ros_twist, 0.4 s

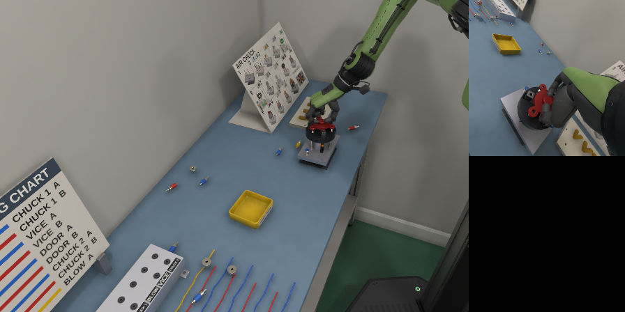R 341 -387 141, 1 2 -100, 100 -3 1, 9, tips 17 30 106, 18 63 108, 7 45 63, -10 43 55. Base. Camera 613 637 898, 2 -76 -65, -100 4 -7

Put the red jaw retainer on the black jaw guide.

twist: {linear: {x: 0.000, y: -0.001, z: -0.021}, angular: {x: 0.00, y: 0.00, z: 0.00}}
gripper: {position: 0.000}
thumb: {thumb_x: 0.000, thumb_y: 0.000, thumb_z: 0.000}
index: {index_x: 0.000, index_y: 0.000, index_z: 0.000}
middle: {middle_x: 0.000, middle_y: 0.000, middle_z: 0.000}
ring: {ring_x: 0.000, ring_y: 0.000, ring_z: 0.000}
cmd_vel: {linear: {x: 0.000, y: 0.000}, angular: {z: 0.000}}
